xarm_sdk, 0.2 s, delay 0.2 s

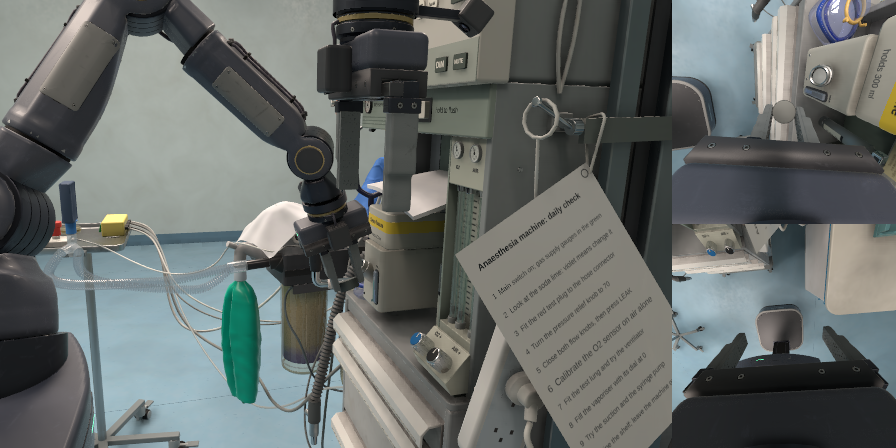R 439 -76 300, 0 0 -100, 0 -100 0, 110. L 538 276 94, 31 12 -94, 95 -3 31, 31. Camera 283 -490 360, 29 93 -21, 96 -29 2
right.set_servo_cartesian([438.8, -76.2, 300.1, 180.0, 0.2, 0.0])
right.set_gripper_position(850)
left.set_servo_cartesian([538.2, 276.3, 93.8, 161.6, -7.1, 90.4])
left.set_gripper_position(243)

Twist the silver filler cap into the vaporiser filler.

right.set_servo_cartesian([438.8, -76.5, 300.2, 180.0, 0.1, 0.0])
left.set_servo_cartesian([524.8, 295.7, 111.9, 164.3, 10.3, 125.9])
left.set_gripper_position(0)
